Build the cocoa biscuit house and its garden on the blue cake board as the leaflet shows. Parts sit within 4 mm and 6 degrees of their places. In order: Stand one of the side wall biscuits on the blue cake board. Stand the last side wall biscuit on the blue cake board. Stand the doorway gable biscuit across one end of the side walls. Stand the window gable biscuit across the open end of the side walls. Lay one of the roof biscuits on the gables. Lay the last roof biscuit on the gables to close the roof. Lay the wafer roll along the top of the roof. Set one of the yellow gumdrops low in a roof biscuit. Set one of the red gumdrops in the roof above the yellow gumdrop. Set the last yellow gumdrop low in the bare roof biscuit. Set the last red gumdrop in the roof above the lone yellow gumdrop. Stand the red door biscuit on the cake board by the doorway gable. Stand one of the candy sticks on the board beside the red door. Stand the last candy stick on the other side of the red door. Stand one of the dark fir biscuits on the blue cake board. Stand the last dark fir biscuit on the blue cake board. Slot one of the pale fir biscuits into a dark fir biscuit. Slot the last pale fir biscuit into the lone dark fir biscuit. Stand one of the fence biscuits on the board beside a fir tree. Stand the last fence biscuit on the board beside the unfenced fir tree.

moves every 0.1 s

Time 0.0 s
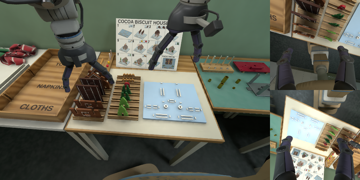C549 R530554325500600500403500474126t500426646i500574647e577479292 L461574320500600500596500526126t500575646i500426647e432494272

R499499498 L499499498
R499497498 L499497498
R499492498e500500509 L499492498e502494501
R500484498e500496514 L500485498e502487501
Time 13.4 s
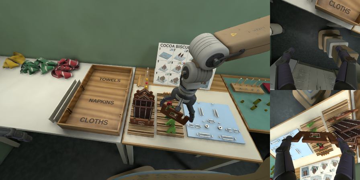C549 R550619322499600500420499560126t500426646i500570646e594522318 L403590276500600500596500526121t500569646i500431647e372503235

R559499513499524499500
R559502514500525499500
R560505515500525499500
R558508515500524499500e532509475
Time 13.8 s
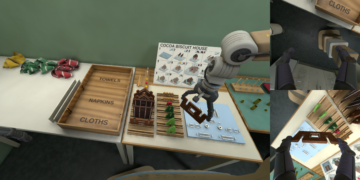C549 R574621329499600499446500584126t500426646i500570646e614526306 L403590276500600500596500526121t500569646i500431647e372503235

R558510515500524499500
R558512516501525499500
R556514516501525499500
R555516517501524499500
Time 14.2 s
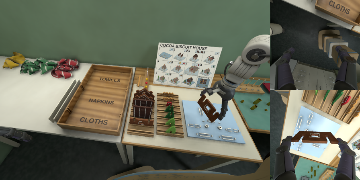C549 R599627336499600499480500598126t500426646i500570646e624532297 L403590276500600500596500526121t500569646i500431647e372503235

R554519518500523499500e505516497
R552521518501521499500
R548524516501517499500
R542527515501511499500
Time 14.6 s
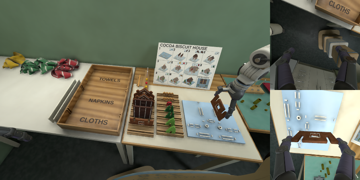C549 R618635342499600499506501600126t500426646i500570646e625538297 L403590276500600500596500526121t500569646i500431647e372503235

R531527512501506499500
R518523507501503499500
R507515503
R500506501
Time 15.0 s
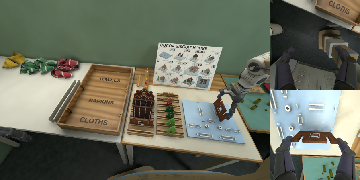C549 R628646346499600499513501599126t500426646i500570646e620543301 L403590276500600500596500526121t500569646i500431647e371503234

hold
R498498499501500499500
R499498499
hold
R498499499
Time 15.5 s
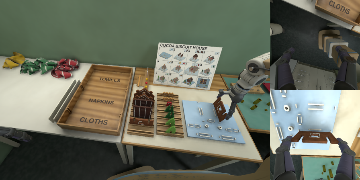C549 R627646346500600500513500599126t500426646i500570646e620544301 L403590276500600500596500526121t500569646i500431647e372503235

R497501500499500500500
R497502500
R498503499
R499503498
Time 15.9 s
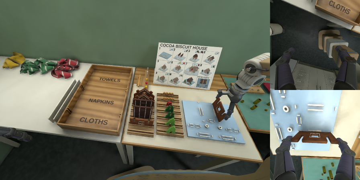C549 R627647346500600499513501599126t500426646i500570646e619545303 L403590276500600500596500526121t500569646i500431647e372503235

R500503498
R499497499
hold
hold
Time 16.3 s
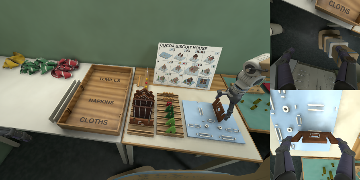C549 R627648346500600499513501599126t500426646i500569646e619545303 L403590276500600500596500526121t500569646i500431647e372503235

hold
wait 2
R499495499
R499493499
R500494498
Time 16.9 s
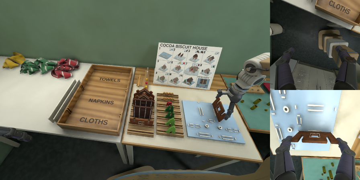C549 R627647346500600499513501599126t500426646i500569646e619544302 L403590276500600500596500526121t500569646i500431647e372503235

R500496498
hold
hold
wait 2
R498498498
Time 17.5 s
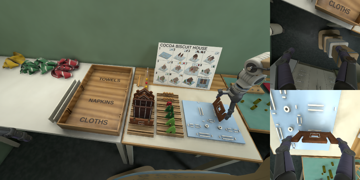C549 R627646346500600499513501599126t500426646i500569646e619544302 L403590276500600500596500526121t500569646i500431647e372503235

Rt500510503i500479504
R498497498
hold
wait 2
R500499498
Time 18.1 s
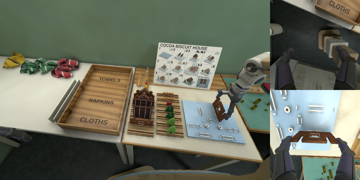C549 R626646346500600499513501599126t500425646i500569646e620544302 L403590276500600500596500526121t500569646i500431647e372503235

R501501498
R501502499499501500500
R500503499
R499503499500500499500
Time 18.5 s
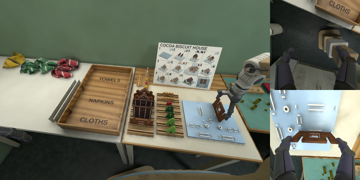C549 R627648346500600498513502599126t500425646i500569646e618545303 L403590276500600500596500526121t500569646i500431647e372503235

R499503498
R499502498
hold
R499498498
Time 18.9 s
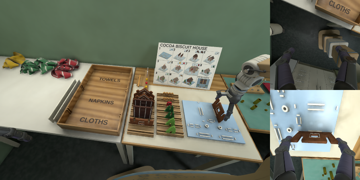C549 R627649346501600498513502599126t500425646i500569646e618546303 L403590276500600500596500526121t500569646i500431647e372503235

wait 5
Rt500510504i500483504
R500498499t500504502i500493502
Rt500499500i500501500
Rt500498499i500503500
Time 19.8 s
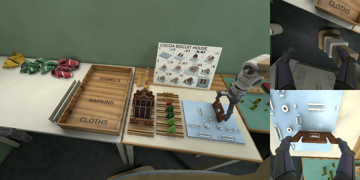C549 R627649346501600498513502599126t500424645i500569646e618546303 L403590276500600500596500526121t500569646i500431647e372503235

Rt500496498i500504500
Rt500492495i500511497
Rt500494496i500508497
Rt500500499
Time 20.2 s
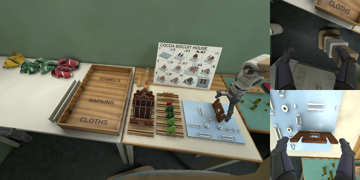C549 R627649346501600498513502599126t500416641i500580644e618546303 L403590276500600500596500526121t500569646i500431647e372503235

Rt500503501i500501499
Rt500503502
Rt500501501
hold
hold
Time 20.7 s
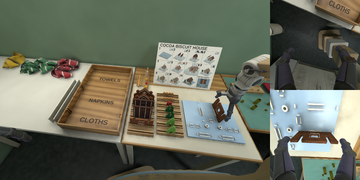C549 R627649346501600498513502599126t500420643i500580643e618546303 L403590276500600500596500526121t500569646i500431647e372503235

R498488498t500499500
R495478498
R483472496500498500500
R469472493500495500500
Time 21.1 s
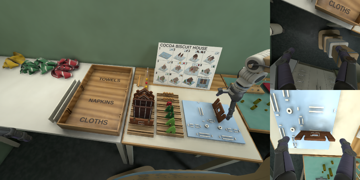C549 R624642346500600498512502599126t500419643i500580643e621542301 L403590276500600500596500526121t500569646i500431647e371503235

R456474491500490501500
R449475490500485501500
R445477489500479500500
R443479489499475501500
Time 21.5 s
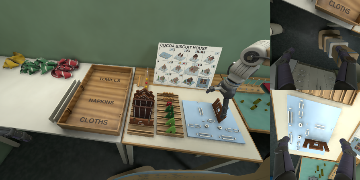C549 R604632342501600499491501600126t500419643i500580643e623537299 L403590276500600500596500526121t500569646i500431647e372503235

R442481489499474501500
R442483489499474501500
R441484488500473501500e475490522
R440485488500473501500e471488524
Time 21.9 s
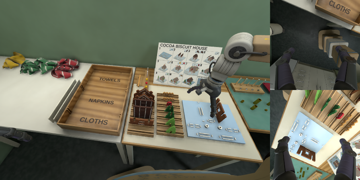C549 R580625338500600500454501589126t500419643i500580643e616533306 L403590276500600500596500526121t500569646i500431647e372503235

R440486488500473501500e466489525
R441488489499473501500e462491525
R439490488499472501500e453486525
R440493488500473500500e448485523
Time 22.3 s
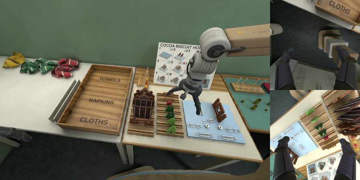C549 R555620333500600499423500564126t500419643i500580643e599528316 L403590276500600500596500526121t500569646i500431647e372503235

R441495489500474500500e448491519
R441497489500474501500e447495514
R441500489500475501500
R444504490500478501500
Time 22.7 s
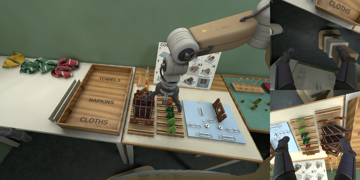C549 R530619329501600500405501530126t500419643i500580643e577525322 L403590276500600500596500526121t500569646i500431647e372503234

R448511490500484501500
R456516492501490501500
R471518495501494501500
R485517497
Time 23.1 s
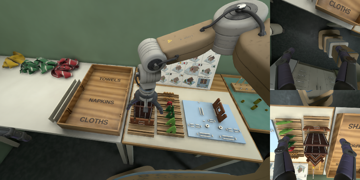C549 R511625326500600500401500513126t500419643i500580643e558530323 L403590276500600500596500526121t500569646i500431647e373503234

R496511499
hold
R502499499
hold
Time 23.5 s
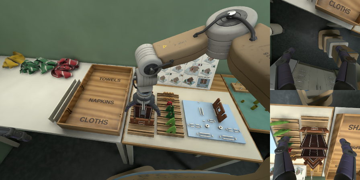C549 R509629326500600500401500512126t500419643i500580643e556532323 L403590276500600500596500526121t500569646i500431647e372503234

R501500499
R502509499
R502519499
R502528499e493518500
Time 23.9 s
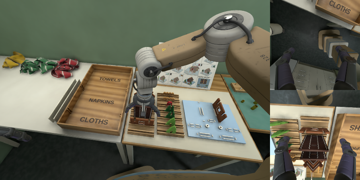C549 R510631326500600500401500513126t500419643i500580643e556535323 L403590276500600500596500526121t500569646i500431647e373503234

R502533499e492522499
R502530499e495520498
R502526499
R501517499
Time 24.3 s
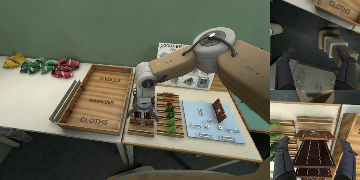C549 R510647326500600500401500512126t500419643i500580643e553544322 L403590276500600500596500526121t500569646i500431647e372503235

R501512499
R502506500
hold
hold
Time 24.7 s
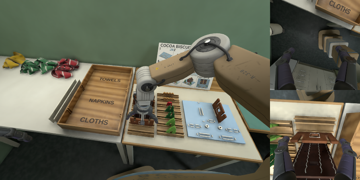C549 R510650326500600500401500512126t500419643i500580643e553547322 L403591276500600500596500526121t500569646i500431647e372503235

R501499499
Rt500508503i500494503
Rt500514504i500488504
Rt500512503
Rt500501501i500498502
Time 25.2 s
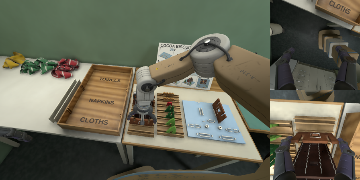C549 R510650326500600500401500512126t500428646i500573646e553547322 L403591276500600500596500526121t500569646i500431647e372503235

Rt500502502i500493504
Rt500507503i500485505
R502497499t500510503i500482505
R502487499t500511504i500481505
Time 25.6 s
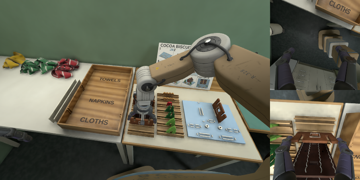C549 R510649326500600500401500513126t500428646i500571647e553547322 L403591276500600500596500526121t500569646i500431647e372503235

R503474498t500513504
R511461495
R520453492t500512503
R533452491e535463502
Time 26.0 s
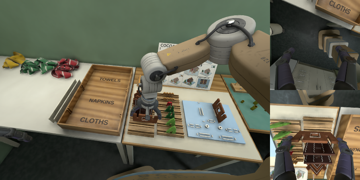C549 R515633324499600501401499512126t500428646i500572647e560537324 L403591276500600500596500526121t500569646i500431647e373503235

R544459493
R553467498499506500500
R559475502499513500500
R561486506499522499500
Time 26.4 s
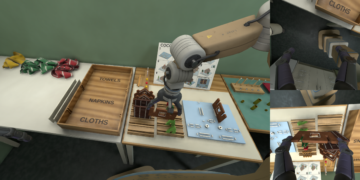C549 R537620324499600501403499525126t500428646i500572647e582526322 L403590276500600500596500526121t500569646i500431647e372503235

R562493510499530499500
R562499513499535500500e551504479
R560504515499536500500e544506478
R559508517500537499500e539509478
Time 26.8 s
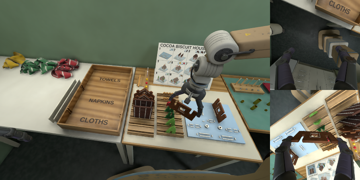C549 R559621330499600500423499564126t500428646i500572647e605527313 L403590276500600500596500526121t500569646i500431647e372503235

R558512518500537499500e532512479
R557516520500538499500e525513482
R554519521500537499500e519513486
R552523521500537499500e511515492
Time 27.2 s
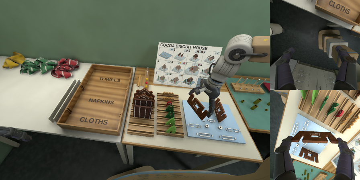C549 R583627338499600499468500595126t500428646i500572647e617532305 L403590276500600500596500526121t500569646i500431647e372503235

R549526521501535499500e504515497
R543528520501527499500e497514503
R535529517501519500500
R523525512502510500500
